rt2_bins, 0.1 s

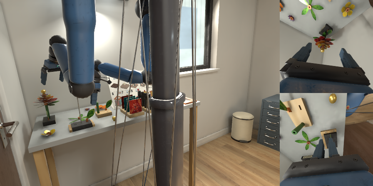R 374 -36 133, 10 16 -98, -87 50 0, 18. L 527 99 286, 50 0 -86, 0 100 0, 94. Base. Camera -355 595 393, 51 -83 -23, -86 -52 -6

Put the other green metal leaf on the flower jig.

0 130 108 134 129 127 128 206 128 128 128 128 128 128 0 128 128 128
